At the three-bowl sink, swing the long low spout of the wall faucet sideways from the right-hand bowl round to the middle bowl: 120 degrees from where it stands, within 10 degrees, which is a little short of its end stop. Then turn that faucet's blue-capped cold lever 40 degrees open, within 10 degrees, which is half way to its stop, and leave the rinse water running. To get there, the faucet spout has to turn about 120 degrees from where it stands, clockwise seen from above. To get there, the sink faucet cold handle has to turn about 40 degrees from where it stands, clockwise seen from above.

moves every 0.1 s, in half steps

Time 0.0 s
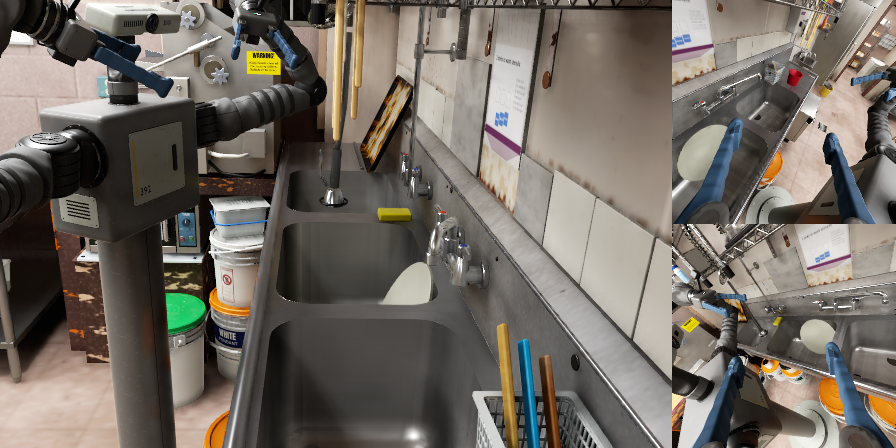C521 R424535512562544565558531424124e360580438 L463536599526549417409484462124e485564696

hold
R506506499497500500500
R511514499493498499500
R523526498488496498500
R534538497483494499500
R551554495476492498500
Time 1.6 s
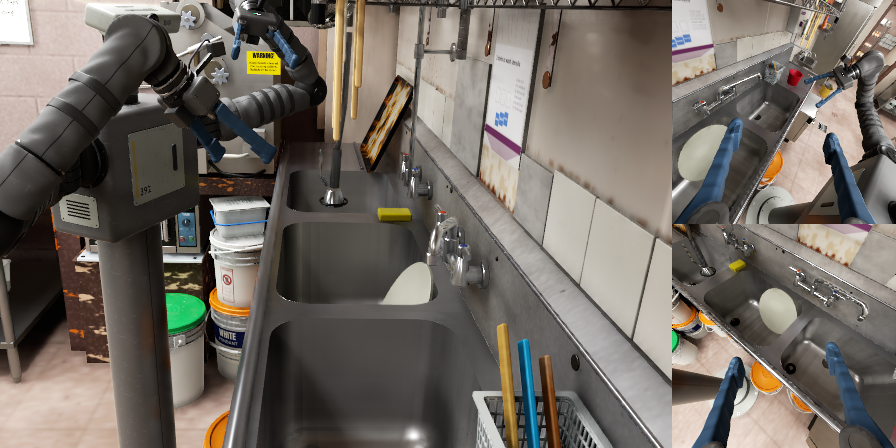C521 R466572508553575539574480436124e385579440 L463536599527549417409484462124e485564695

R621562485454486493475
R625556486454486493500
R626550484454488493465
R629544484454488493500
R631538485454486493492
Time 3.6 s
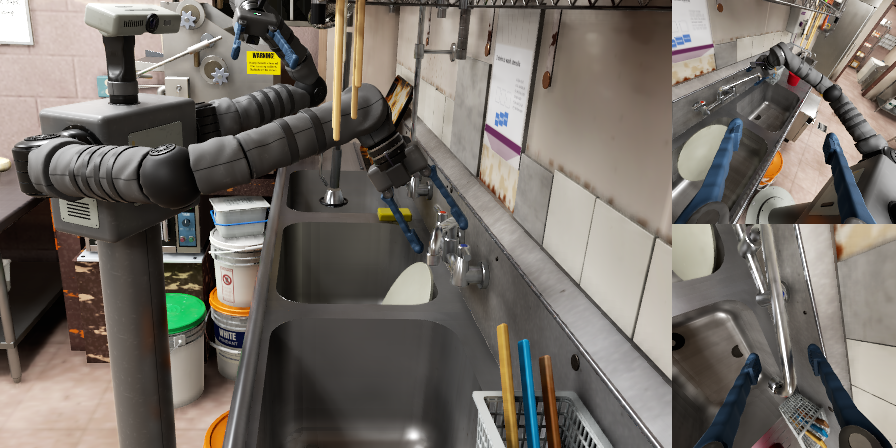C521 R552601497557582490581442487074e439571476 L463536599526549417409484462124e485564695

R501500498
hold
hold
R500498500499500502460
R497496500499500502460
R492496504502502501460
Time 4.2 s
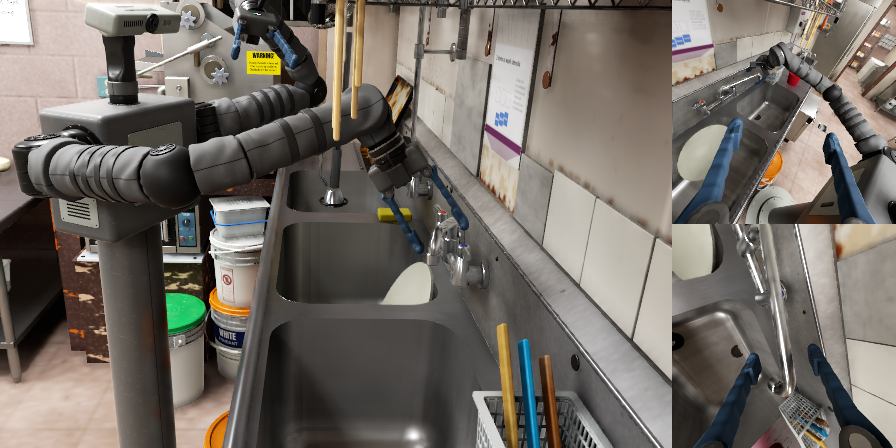C521 R552601497557582490581443487070e439571477 L463536599526549417409484462124e485564696

R485498506506506499460
R473500511511510499476
R462500518514516499500
R438502532522522502500
R419500545529528503500e472516464
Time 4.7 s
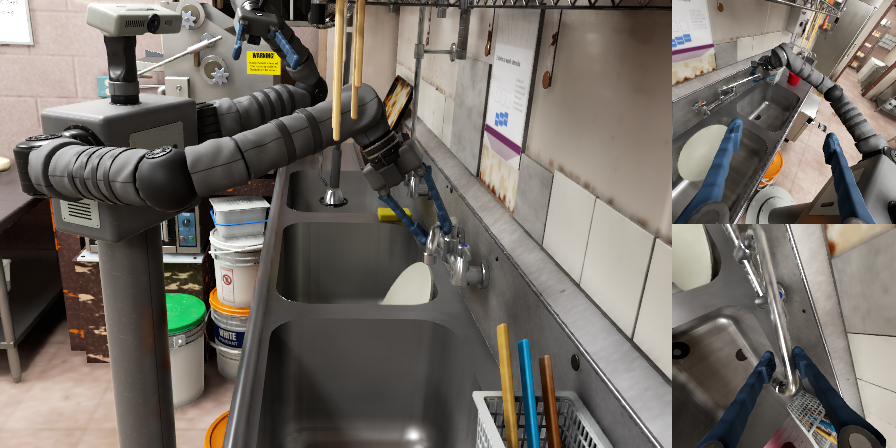C521 R550601498557581490579442479027e437571474 L464536599526549417409484462124e485565696

R410500556533532504500e472520464
R411500564534534502500
R415500570535534505507
R421500575535534505500
R428500578535534505500
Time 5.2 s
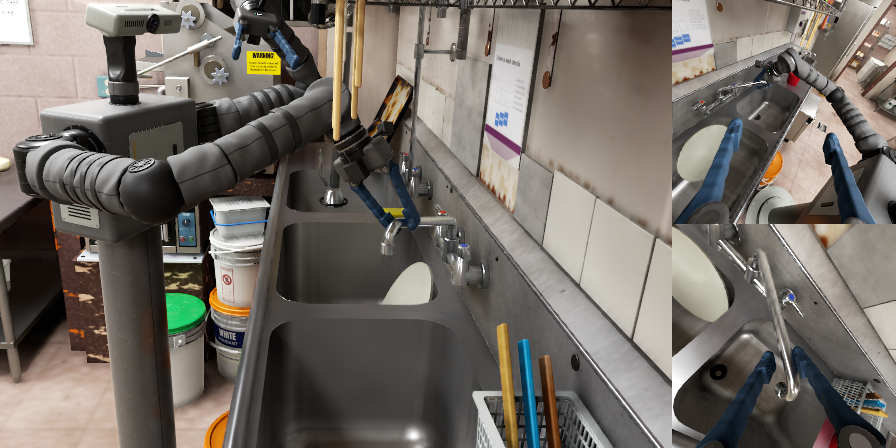C521 R536601506556583493569450448027e433575468 L464536599526549417409484462124e485565695

R433500582535534505500
R439500584533534504500
R446500585533534504500e505500507
R451500589533534504500e510498510
R455500590533534504500e513500516
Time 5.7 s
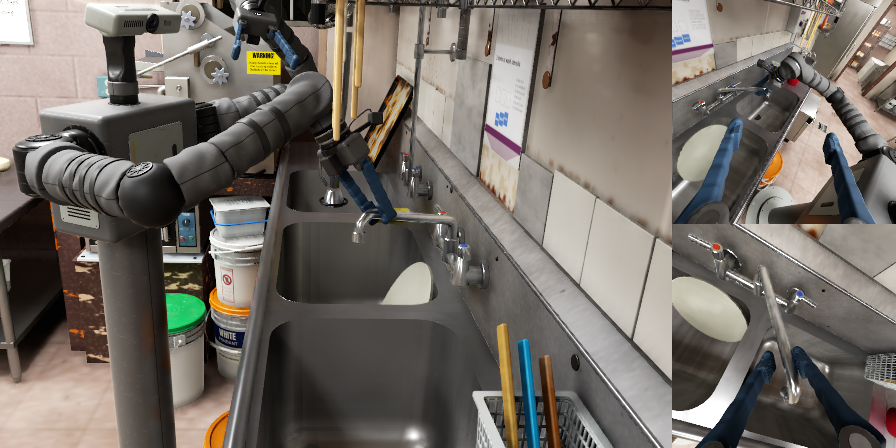C521 R526600518554584497548466419028e433575468 L463536599526549417409484462124e485564695

R461502592533534504500e516496518
R467502591533534504500e518496522
R472502591533534504500
R477504592533534504500e523500529
R481504593532534503500e526498532
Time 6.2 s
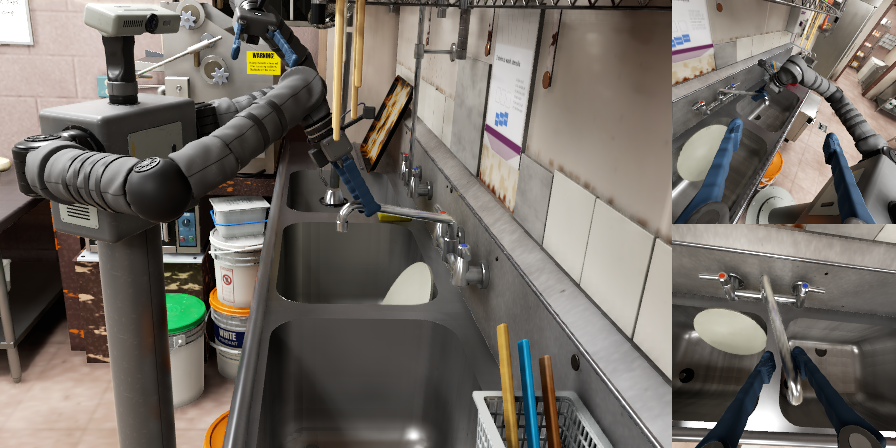C521 R521600530553585500522486404028e436574471 L463536599526549417409484462124e485564695

R485504594532532503500e528502536
R491506593532534503500e529504537
R495506591533534504500e528502538
R501508591533534504500e530504542
R503508591533534504500e530502542
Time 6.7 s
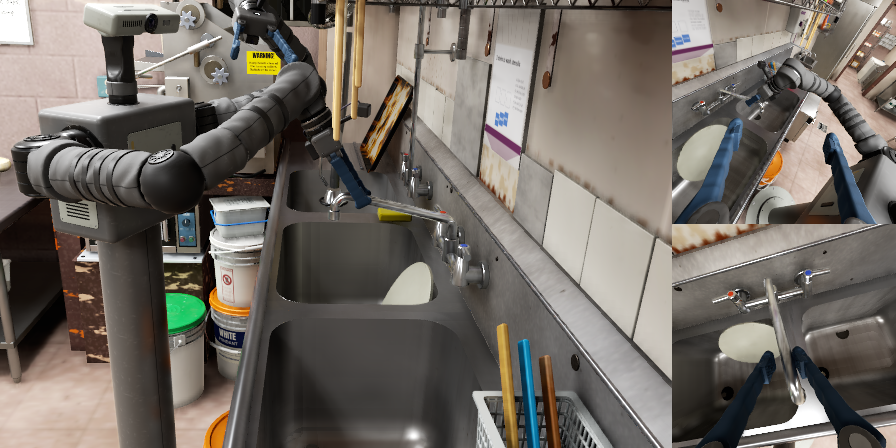C521 R519599542552585503494506400028e440572477 L463535599527549417409484462124e485564696

R509508590532534503500e530502545
R512508590533534501500e530508548
R516508591533534501500e531510551
R520508589534536502500e531508551
R525506590534536502500e531508557
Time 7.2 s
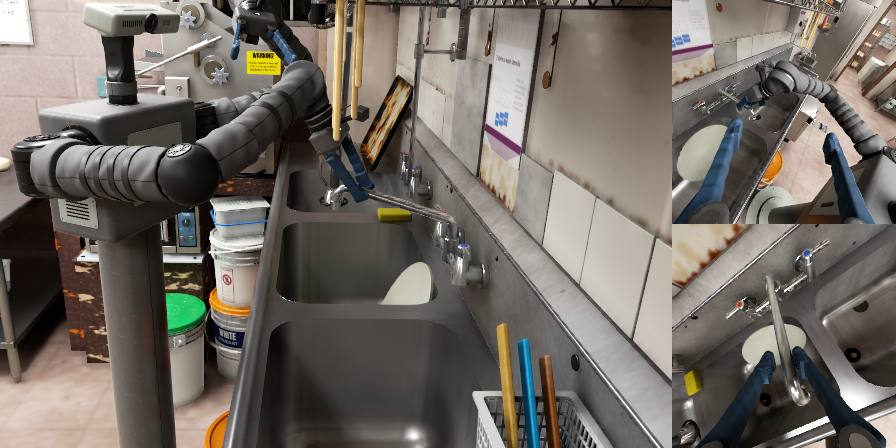C521 R520599553552586505470524408027e445572485 L463535599527549417409484462124e485564695

R529504591533536501500e528504557
R533504592533534501500e529504560
R539502591533534501500e529506562
R545502591534534499500e526504563
R552500589534534499500e527506566
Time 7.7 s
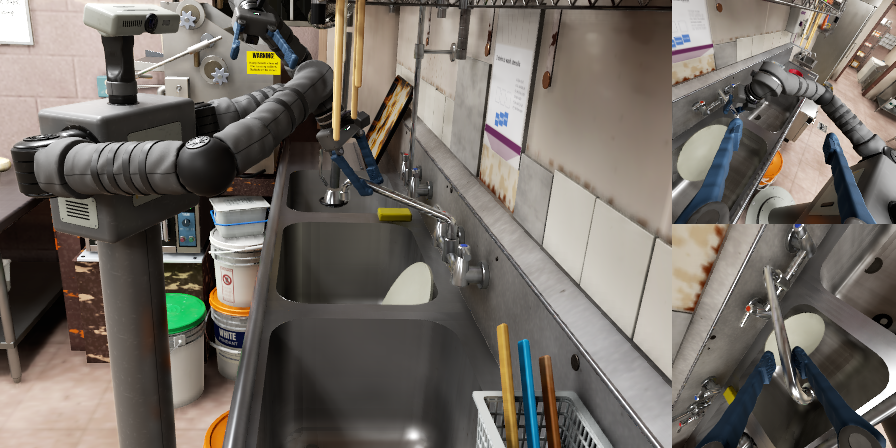C521 R525600568551585509443542430027e450571495 L463535599527549417409485462124e485564695

R556500587534534499500
R559498582534530499500e524512569
R559498574530526498500e519506562
R555492563524520496500
R546492548517518498500
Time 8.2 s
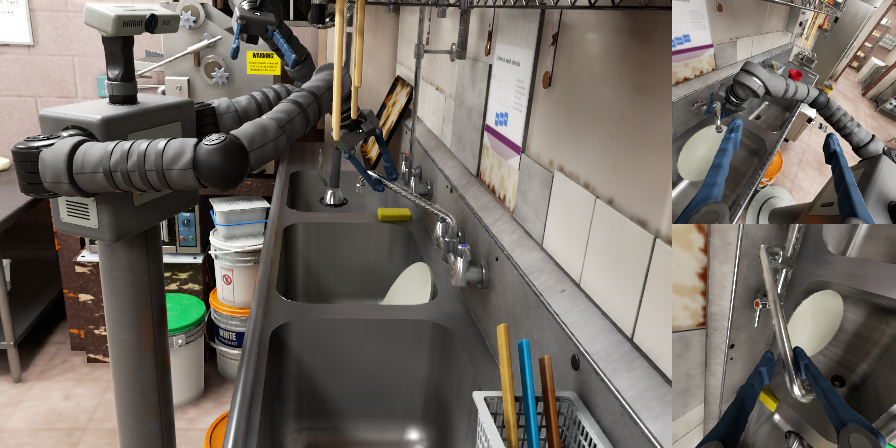C521 R534601580552584515428552454027e454572507 L463535599527549417409485462124e485564696

R538492539513512497500
R528492528
R521492522505502497500
hold
hold
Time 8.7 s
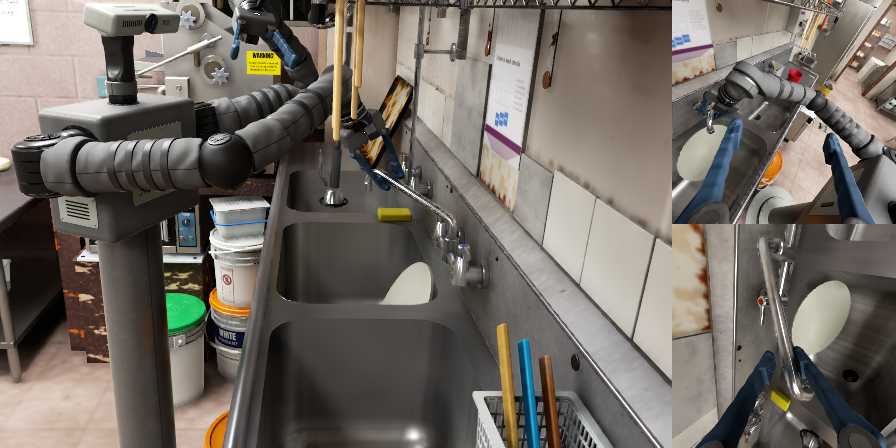C521 R538601583553583516426555461027e455573510 L463535599526549417409484462124e485564695

hold
R508496506500500497529
R500498500
R495492496
R490484490
R487470471
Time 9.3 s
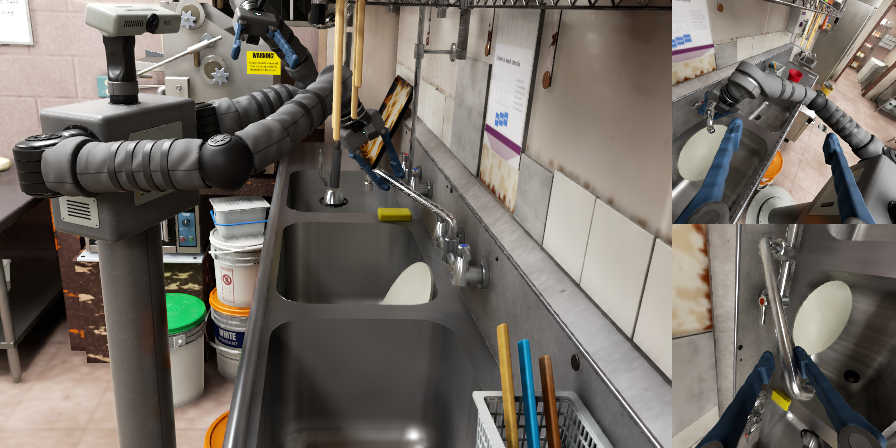C521 R537600583554583517427556461041e454573509 L463536600527549417409484462124e485564696

R483466448502504501500
R493466414506508502500 L500500500
R503474389510514500500
R517486369513520500500
R527496362514522501495
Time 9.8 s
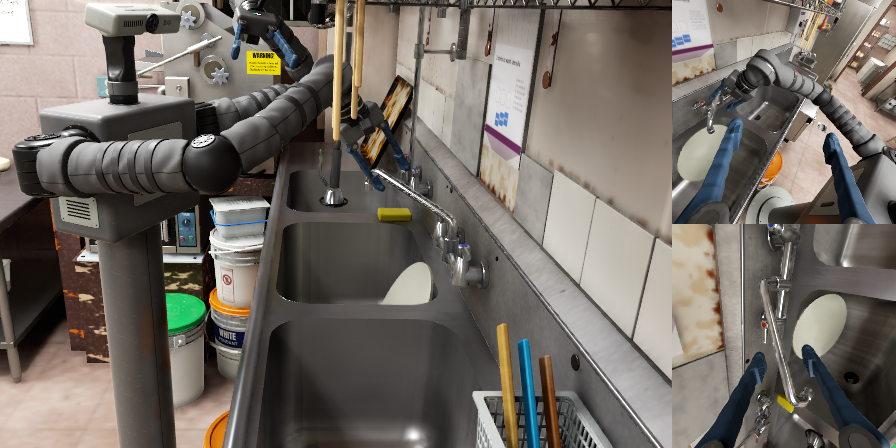C521 R536594568555582517425557467056e450571496 L463536600526549417409484462124e485565696

R537506360516524503500
R545514359514524501488
R553522362514524501500
R555528367514524501494
R561534372514524501500
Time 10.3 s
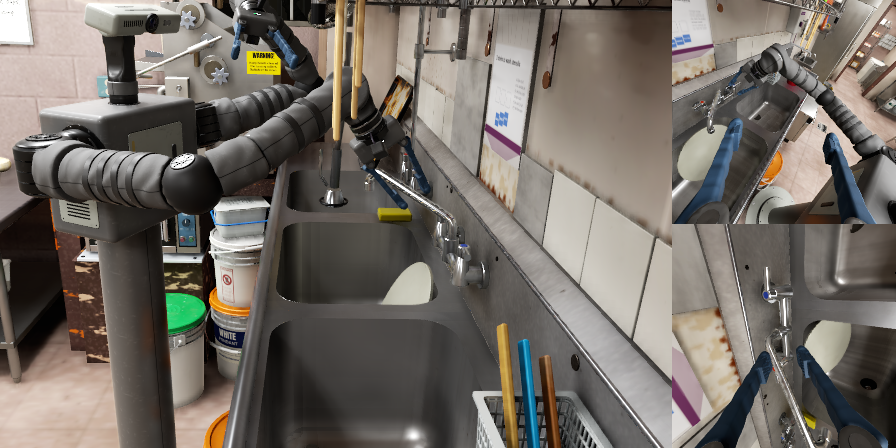C521 R545597537556581516420558488038e445577484 L463536600526549417409484462124e485565696

R563542376514524501500
R569552384511520499500
R572560396508516499500
R572564422
R566564445501506498497
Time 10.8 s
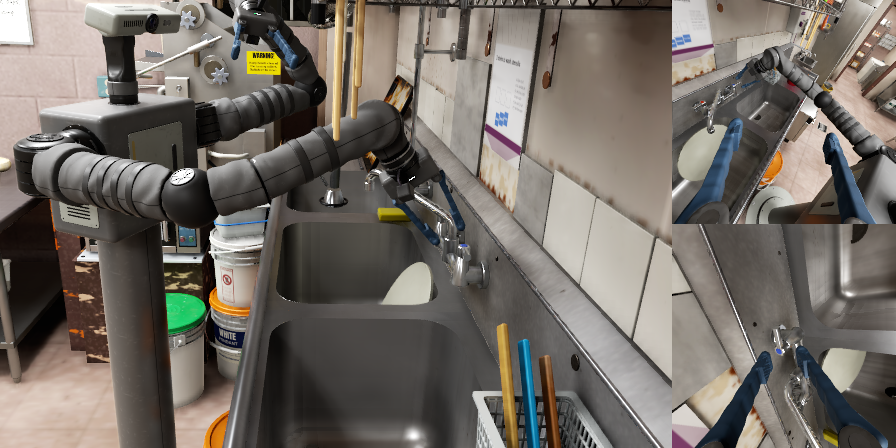C521 R559607514558580516418558504038e445582485 L463536600527549417409484462124e485564696

R554558472
R540548489
R528536500
R520526504
R513516503
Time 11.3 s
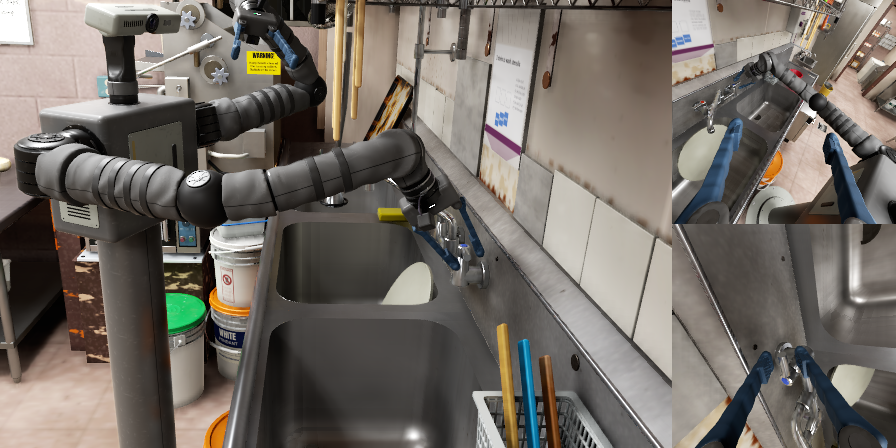C521 R568617510558580515419558505035e449585492 L463536600526549417409484462124e485564696

hold
hold
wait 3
R500500500500500500465
hold
hold
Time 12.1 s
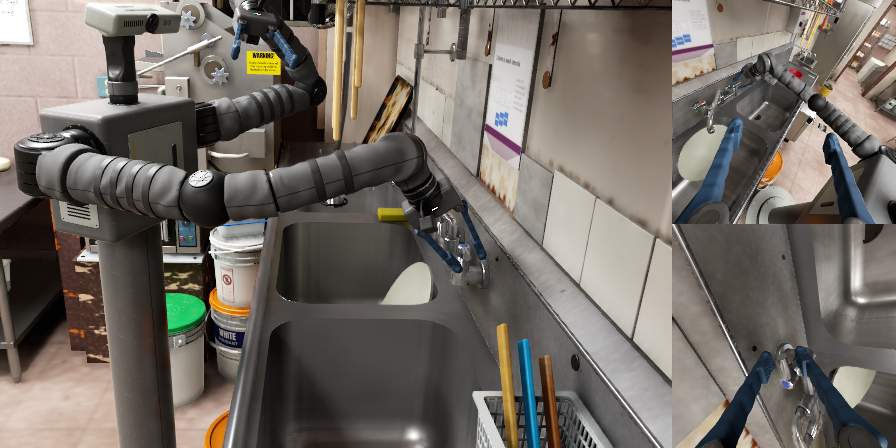C521 R569618510558580515419558505035e449585493 L463536600526549417409484462124e485564696

hold
hold
hold
hold
hold
R497498500500502500500
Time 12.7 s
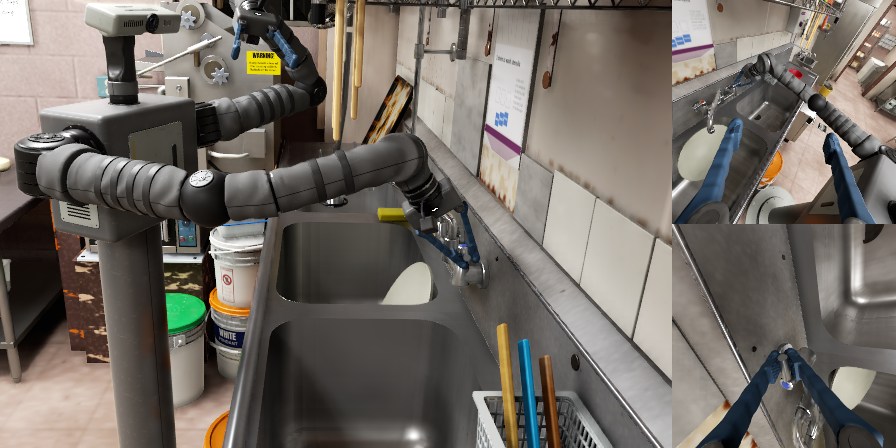C521 R569618510558580515419558505007e450585493 L463536600526549417409484462124e485564696

R497498500500504500500
R496498499500510500500
R493498499500516500500
R491498498500524500500
R490496500500532500500
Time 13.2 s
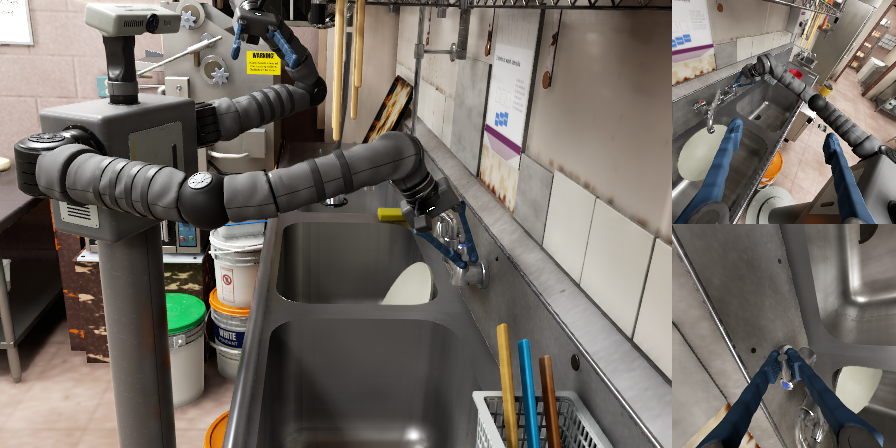C521 R568618510559580510420558511007e449586492 L463536600526549417409484462124e485564696

R487496500500538500500
R486496501500544500500e497486495
R486496501500546500500e500474500
R485496503500546500500e503464505
R486496504503546500500e505460512 L500500500
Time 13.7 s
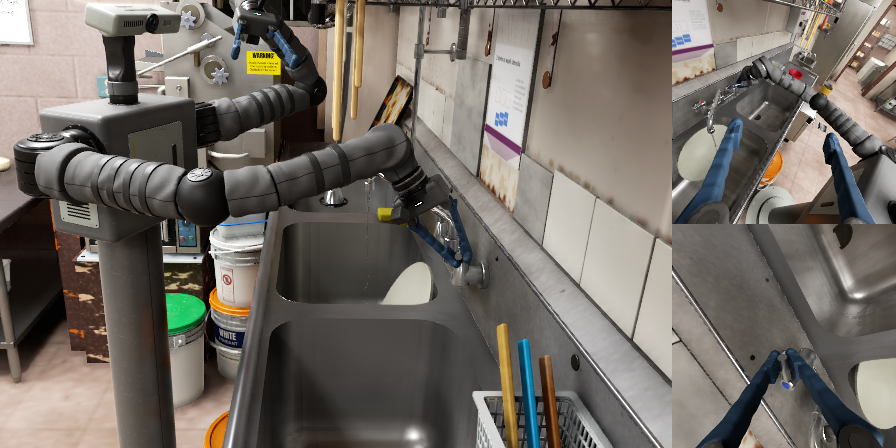C521 R566618510560580491427559534007e449583491 L463536600526549417409484462124e485564696

R486496504503544500500e508458519
R488496505503540500500e508458525
R491496505500534500500e510462526
R492496504500526500500e507466523
R495496503500520500500e505472519
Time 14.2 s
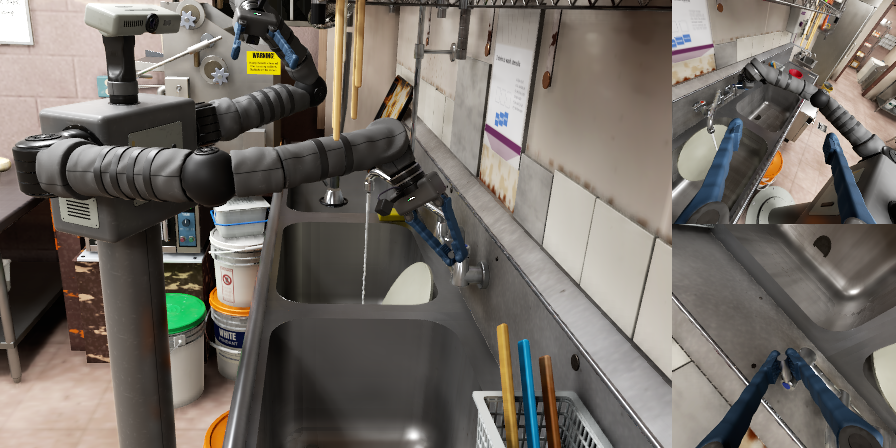C521 R563618511555580476439558553006e450575496 L463536599526549417409484462124e485564696

hold
hold
R499496502
hold
hold
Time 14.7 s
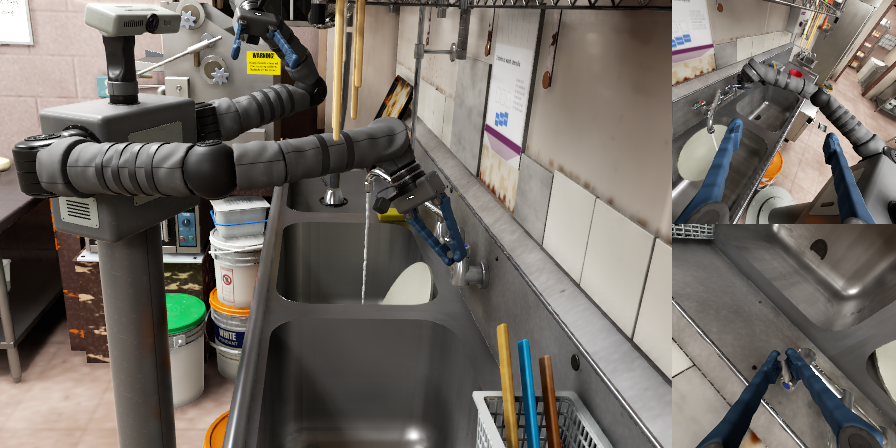C521 R563618511554580473441558556006e451573497 L463536599526549417409484462124e485564696

R499496502500502500529
hold
hold
hold
hold
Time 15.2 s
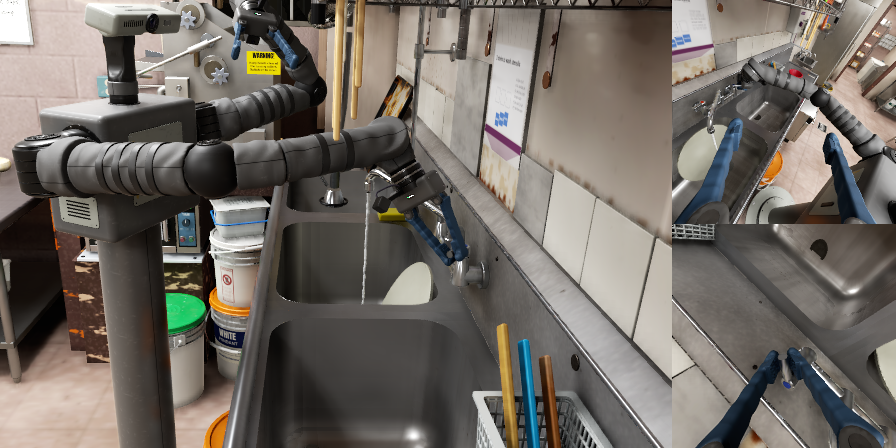C521 R563618511554580473442559556012e451573498 L463536599526549417409484462124e485564696

hold
hold
R496496502
R491486505
R478468511
